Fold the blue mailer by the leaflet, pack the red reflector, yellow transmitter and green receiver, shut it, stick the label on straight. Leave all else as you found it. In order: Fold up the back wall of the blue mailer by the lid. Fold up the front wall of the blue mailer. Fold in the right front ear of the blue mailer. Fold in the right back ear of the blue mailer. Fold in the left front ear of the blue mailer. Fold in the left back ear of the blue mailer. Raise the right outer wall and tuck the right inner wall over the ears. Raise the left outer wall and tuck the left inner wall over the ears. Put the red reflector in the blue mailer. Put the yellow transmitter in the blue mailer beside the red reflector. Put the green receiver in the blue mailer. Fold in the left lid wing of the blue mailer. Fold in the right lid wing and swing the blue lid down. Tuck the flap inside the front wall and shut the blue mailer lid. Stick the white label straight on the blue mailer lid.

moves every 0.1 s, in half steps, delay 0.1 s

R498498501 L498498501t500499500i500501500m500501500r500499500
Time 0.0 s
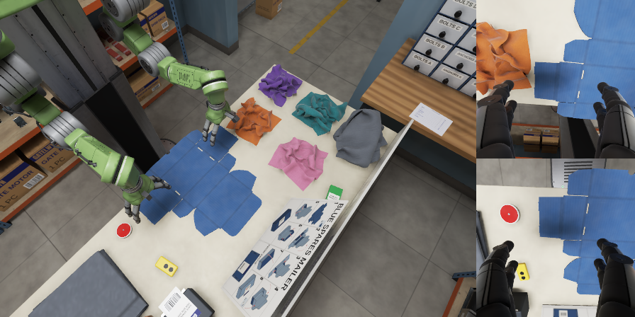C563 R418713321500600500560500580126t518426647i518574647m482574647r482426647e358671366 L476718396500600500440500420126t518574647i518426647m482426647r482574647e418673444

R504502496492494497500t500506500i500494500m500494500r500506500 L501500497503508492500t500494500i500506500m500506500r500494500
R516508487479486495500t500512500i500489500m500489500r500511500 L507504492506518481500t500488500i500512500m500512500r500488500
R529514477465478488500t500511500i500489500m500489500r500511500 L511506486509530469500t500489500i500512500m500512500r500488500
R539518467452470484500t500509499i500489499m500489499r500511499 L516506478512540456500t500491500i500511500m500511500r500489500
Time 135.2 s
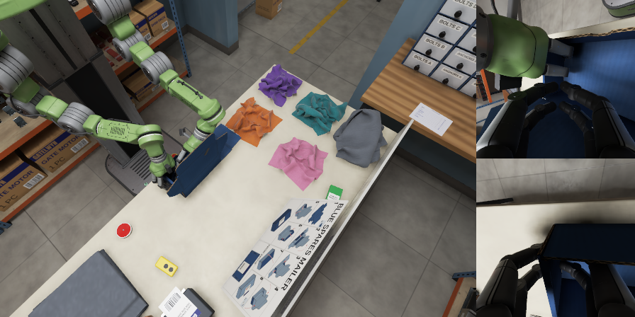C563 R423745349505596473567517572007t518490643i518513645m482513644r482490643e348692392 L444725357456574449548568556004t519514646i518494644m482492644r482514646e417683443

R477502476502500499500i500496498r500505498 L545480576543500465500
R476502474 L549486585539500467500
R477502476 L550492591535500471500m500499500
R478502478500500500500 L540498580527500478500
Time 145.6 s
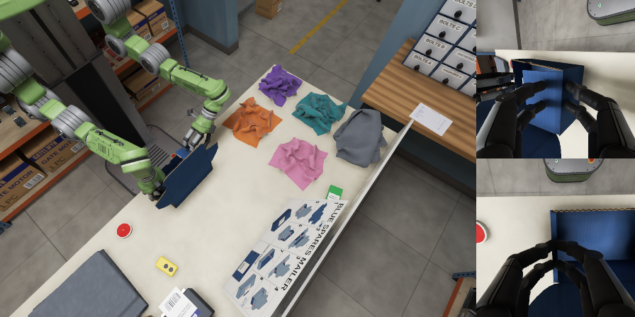C563 R420730336500600499564500577000t519494645i518506645m482505645r482492645e356679377 L448730380456572446546570555030t519523647i518477647m482477647r482523647e413685457

Rt500518490i500473483m500471482r500529483 L489508488532498457500
L488510486538496447500m500501499
L489516488538494447500m500499500
L490524489539492449500m500498500
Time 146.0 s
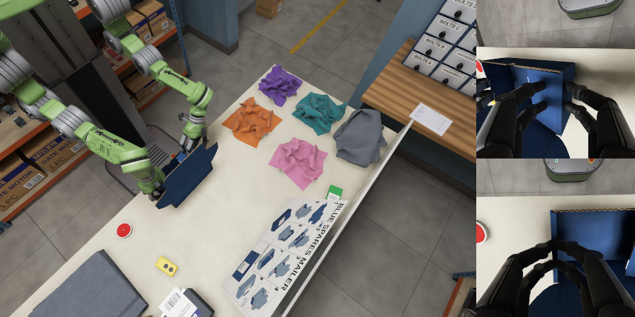C563 R420730336500600499564500577000t519495645i518506645m482505645r482492645e356679377 L447733378482592465562539569030t519523647i518477647m482479646r482523647e406685455

L491528491539492449500r500499500
L495538494535490453500
L497542495529490461500
L498530496518494478500i500502500
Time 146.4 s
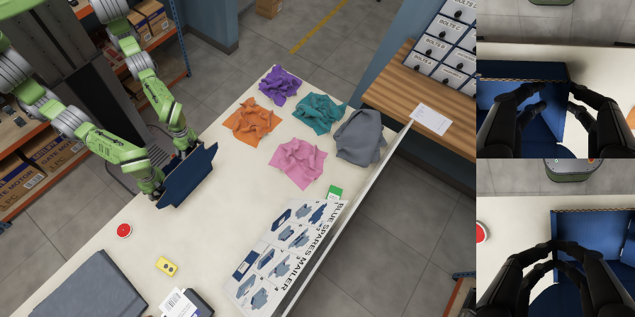C563 R420730336501600499564500577000t519495645i518506645m482505645r482492645e356679377 L446740378517598491563497578032t519523647i518475647m482477646r482523647e399687450

L501510497506498490500
R497520504501500502500 L502502499501500497500
Lt499499500i500502500
Li500503500
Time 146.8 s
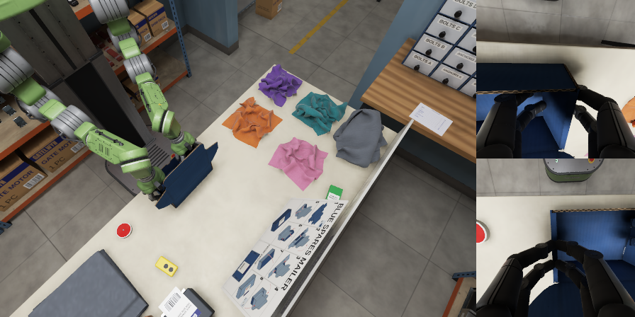C563 R420730336500600499564500577000t519495645i518506645m482505645r482492645e356679378 L446742377524597496561488578032t519523647i518476647m482477646r482523647e397688448

Li500502500m500502501
L501502502502500499500i500501500m500504501
L502502504503500496500t501500500
L502500504m500506500
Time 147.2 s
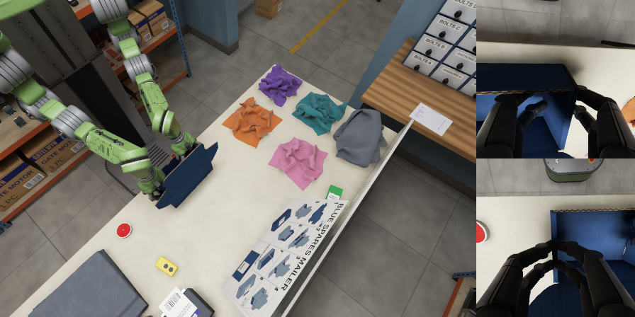C563 R420730336500600499564500577000t519495645i518506645m482505645r482492645e356679378 L447742378524597497561487578031t518523647i518476647m482479647r482523647e397688448

L504500504t500496499i500506499m500506498r500495499
L504500504t500493498i500511497m500510496r500490497
L504498504i500510497
L505498506t500495499i500510497m500510497r500492498
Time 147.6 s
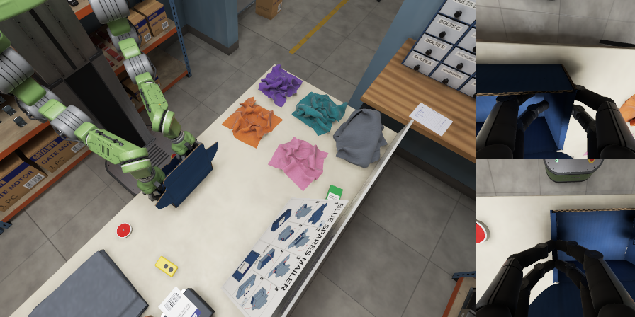C563 R420730336500600499564500577000t519494645i518506645m482505645r482492645e356679378 L447742378525597497561486578024t518519646i518479647m482482646r482519646e397688448

Lt500495499i500510497m500510497r500492498
L504498507t500495498i500512496m500512496r500491497
Lt500494498i500514495m500514495r500490496
Li500516495m500516494r500490496e503516496
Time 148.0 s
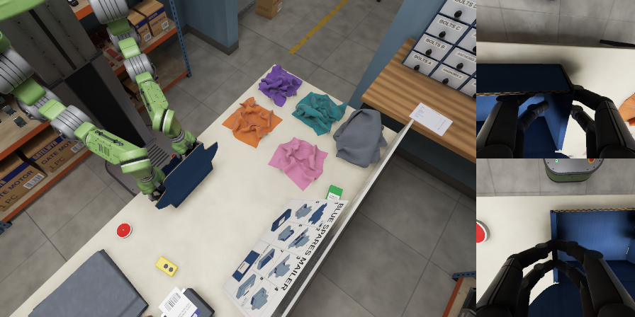C563 R420730336501600499564500577000t519494645i518506645m482505645r482492645e356679378 L447742379525597497561487578022t518517645i518479647m482482646r482517646e397688449

L504500504t500494498i500517494m500517494r500489496
Lt500493497i500518493m500518493r500488495
Lt500492497i500519493m500519492r500487495
L503500505r500487495
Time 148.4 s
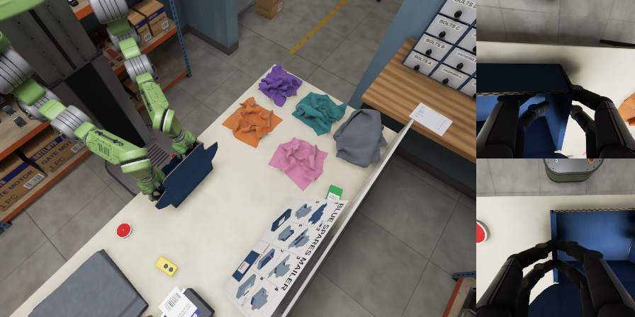C563 R420730336501600499564500577000t519494645i518506645m482505645r482492645e356679378 L448742379525597497561487578018t518516645i518482646m482484646r482515645e397689449

Li500514495m500515494
Li500510496e503506496
Li500505498m500510496
hold
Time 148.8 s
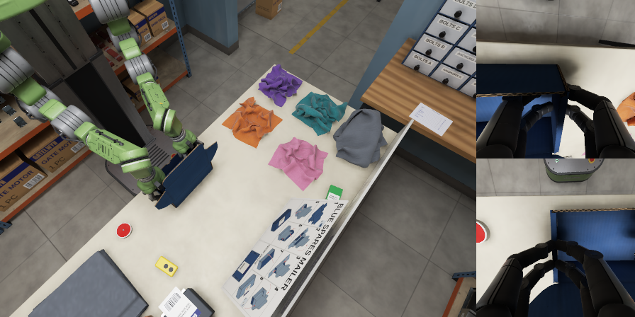C563 R420730336500600499564501577000t519494645i518505645m482505645r482492645e356679378 L448742380525597497561486578006t518512644i518490643m482490644r482511644e397690449

hold
L499504498505498497500
L497508499510496493500m500509496
L496510497512496489500
L496510497515496486500
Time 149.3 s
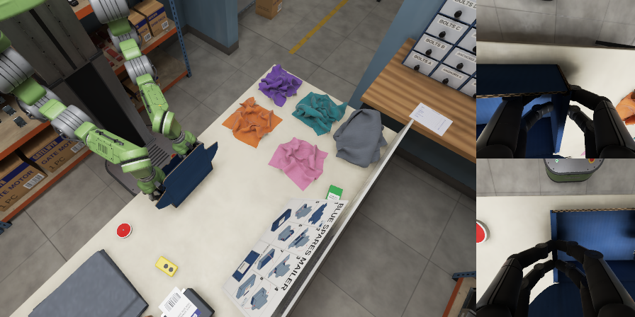C563 R420730336500600499564501577000t519495645i518506645m482505646r482492645e356679378 L448743380527596501560482578006t518512644i518490643m482490644r482512644e397690447

L496512497517496485500t500496498m500508497
R496520502 L496512497516496487500i500503499r500490496
L497512499510498493500t500495498
Li500502500m500507498
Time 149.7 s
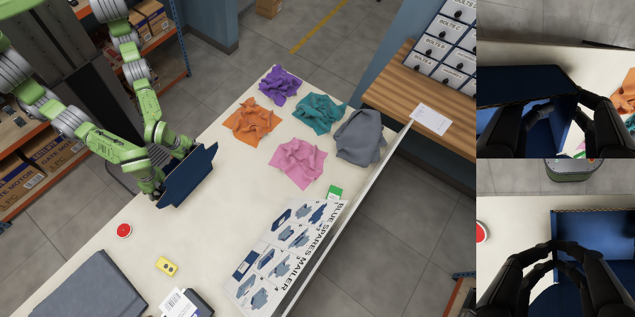C563 R420730336500600499564501577000t519495645i518506645m482505646r482492645e356679378 L448743379537592513554467577006t518513644i518491643m482491643r482513644e396689442

L500510500503500501500m500506498
hold
hold
R498504501501500502500m500472482r500528483 L498506501497500504500t500495498i500501500m500504499r500491497
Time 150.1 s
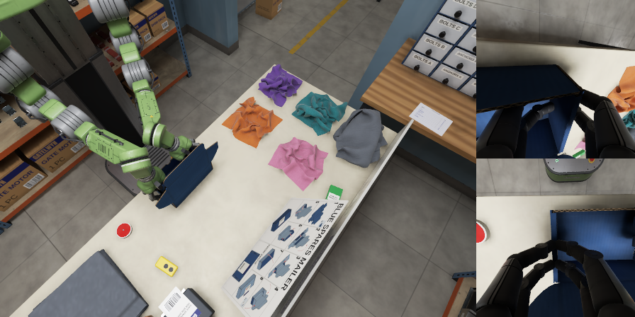C563 R420730336500600499564500577000t519495645i518506645m482505646r482492645e356679378 L448743379538591515554465577007t518513644i518491643m482492643r482513644e396689441

R497490499500500500500t500504496i500488492m500487491r500514492 L498504501494500505500t500498500m500502500r500497499
R493476495t500478502i500518501m500518501r500484501 L498500501489502510500t500501500i500499500m500499500r500501500
R482468487t500460502i500540502m500540501r500463501 L500498504485504514500t500501500m500499500
R454476463t500462503i500543502m500545501r500458502 L502494508480506519500t500502500i500498500m500498500r500502500
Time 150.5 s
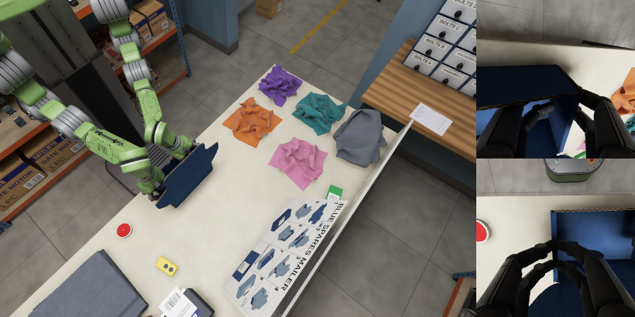C563 R420728335500600499564500577000t519492644i518507644m482507645r482492644e355678378 L448743378535593510556471578008t518514645i518490643m482491643r482514644e396689443

R433488442t500476500i500530500m500531500r500471500 L504484507480506523500t500503500i500497500m500498500r500502500
R420496430501500502500i500513499m500513499r500487499 L508458503484504526500t500506501i500492501m500491501r500506501
R418502427i500504500m500503500r500496500 L517432498490504530500t500513501i500484502m500483502r500513501
R421508428 L526414503496504531500t500512502i500484503m500483503r500513502
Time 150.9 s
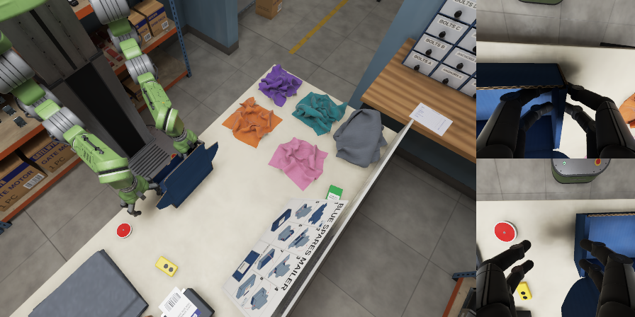C563 R407725324500600500564500577078t519453647i518547646m482548646r482453646e350678374 L448739379519598496562491578015t518518645i518487643m482488644r482517645e399688448

R422514430 L533410517497502530500t500509501i500488502m500488502r500510501
R426522432 L549430549495500525500i500493501m500493501
R433530442 L562458574490500521500t500502500
R459536467 L553478570490500516500
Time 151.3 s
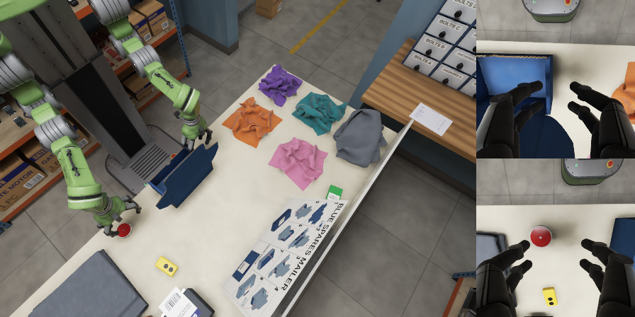C563 R390729307500600500564500577080t519452647i518549647m482548647r482451647e344680368 L456722383497600492564508577043t518530646i518471646m482471646r482529646e408675446

R484538490 L539486550494500510500r500501500
R498524501 L520492526497500504500
R501508502 L504498509
R501500502500500500500 Le507520492
